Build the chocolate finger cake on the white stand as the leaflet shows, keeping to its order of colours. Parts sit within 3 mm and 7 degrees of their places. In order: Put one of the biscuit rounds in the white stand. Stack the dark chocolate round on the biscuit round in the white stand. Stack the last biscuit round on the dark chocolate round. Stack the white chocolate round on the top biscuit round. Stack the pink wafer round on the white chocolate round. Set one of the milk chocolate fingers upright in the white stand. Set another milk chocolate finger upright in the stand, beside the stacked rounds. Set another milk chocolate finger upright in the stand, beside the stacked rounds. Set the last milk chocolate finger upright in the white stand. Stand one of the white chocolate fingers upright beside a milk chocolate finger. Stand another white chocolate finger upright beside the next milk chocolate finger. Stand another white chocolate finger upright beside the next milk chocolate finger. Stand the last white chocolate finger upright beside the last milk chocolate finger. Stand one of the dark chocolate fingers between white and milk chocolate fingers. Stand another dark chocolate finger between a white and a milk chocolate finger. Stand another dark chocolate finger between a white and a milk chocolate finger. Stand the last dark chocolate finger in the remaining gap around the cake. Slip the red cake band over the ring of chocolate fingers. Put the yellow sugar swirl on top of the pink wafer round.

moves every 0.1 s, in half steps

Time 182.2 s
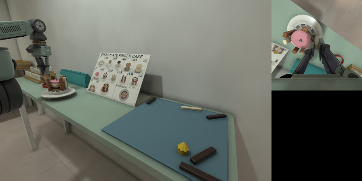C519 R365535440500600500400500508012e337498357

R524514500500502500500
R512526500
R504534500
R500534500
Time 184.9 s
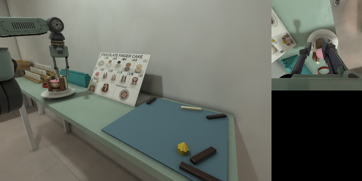C519 R396535429498600503416500446034e341491359

R620500457502420502500e534484544
R620500457502420500500e542484550
R624500457502418500500e552486560
R622502457500418502500e560494568
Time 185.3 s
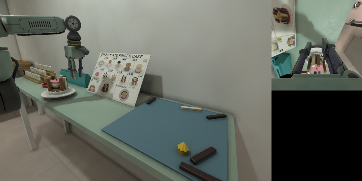C519 R421535420494600503459500409034e350488369

R622500459500420502500e570494572
R620502459500420502500e578498571
R618504459500420502500e584504569
R620510457500418502500e590504565
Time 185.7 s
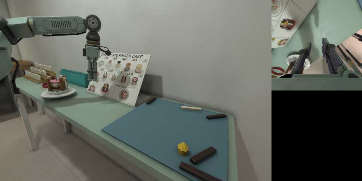C519 R449536410491600498522500403034e366487384

R620518459498418502500e594510561
R618524459498420502500e596510553
R616526459498420502500e596518549
R618526459498420500500e596528545
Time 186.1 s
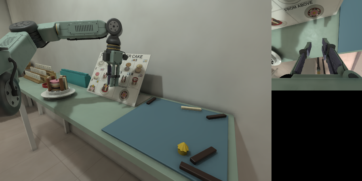C519 R474541401491599492572501431034e387489395

R618528459498420500500e596524535
R618528459498418500500e596516525
R618526459498418500500e594518519
R618526463496420498500e592524515
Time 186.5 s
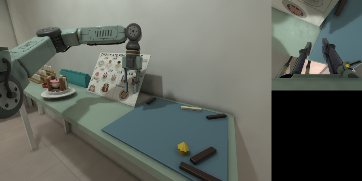C519 R498546392496599486598501481034e408493401

R618528469496420498500e590534513
R622528477498418498500e590524503
R624528489498418498500e590512493
R626526503498418496500
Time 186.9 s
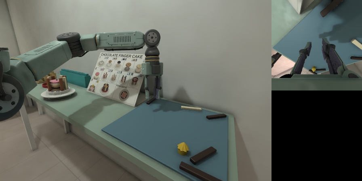C519 R520551388504599484595502531034e428497402

R624528515498418494500
R622528521498420494500
R624526523500418494500
R618526523500422496500
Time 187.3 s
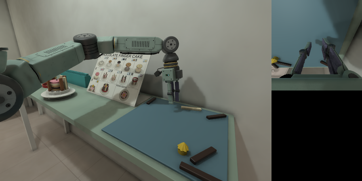C519 R549558391515598489557501582034e447499396

R610526523500428494500
R584520519502444494500
R552512514502464496500
R524506510502482498500
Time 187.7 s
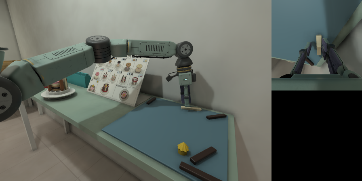C519 R564561393519598494526501597034e462502389

hold
hold
hold
hold
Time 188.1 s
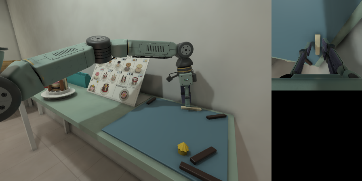C519 R564561394520598495524500597034e462502389

hold
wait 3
R500512504
R500522506500498498500
R502528506
